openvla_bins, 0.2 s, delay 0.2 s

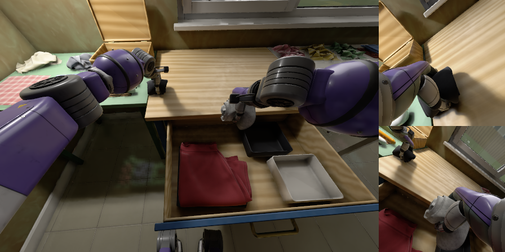R 155 -40 443, 0 60 80, 0 -80 60, 26, tips 15 25 125, 21 65 125, 4 66 125, -13 60 122. L -165 -203 683, 0 61 79, 9 79 -61, 44, tips 15 -15 124, 21 -74 125, 4 -75 125, -12 -75 121. Base. Head 0 53. Camera 1216, 0 -61 -79

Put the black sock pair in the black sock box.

128 128 128 128 128 128 62 128 128 128 128 128 128 128 128 128 128 128 128 128 128 128 128 128 128 78 128 126 128 128 130 128 128 130 128 128 130 128 128 128 128 128 128
